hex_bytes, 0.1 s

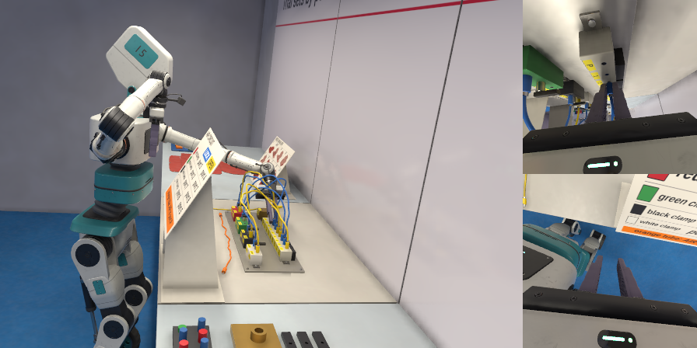R -351 394 1642, -4 100 -1, 24 0 -97, 32. L 129 680 1846, 16 62 -77, 98 0 20, 13. Base. Camera 752, 3 25 97, 99 -11 0

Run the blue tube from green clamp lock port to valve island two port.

800800800800800800C0E800800800800800800FF1800800800
